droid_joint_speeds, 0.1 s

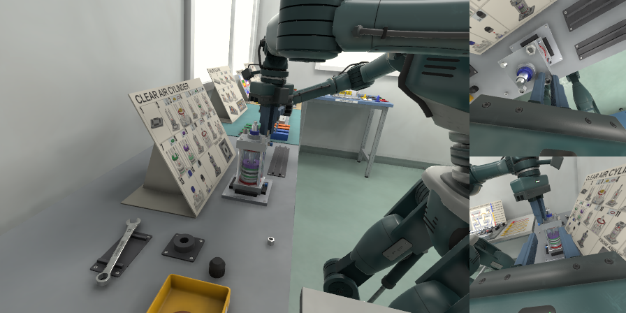R joints 29 68 -51 86 -12 71 -112, 424 -256 967, 12 99 -1, 99 -12 0, 40. L joints 88 -1 -93 81 88 -87 -140, 419 -92 953, 1 1 -100, -68 -73 -1, 12. Torso joints 415. Base. Camera 376 608 1143, 16 -92 -37, -98 -20 7

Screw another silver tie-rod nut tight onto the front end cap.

[0.00, 0.00, 0.00, 0.00, 0.00, 0.00, 0.00, 0.63, -0.02, -0.02, 0.02, -0.01, -0.03, -0.03, -1.73, 0.75, 0.000, 0.000, 0.000, 0.00]
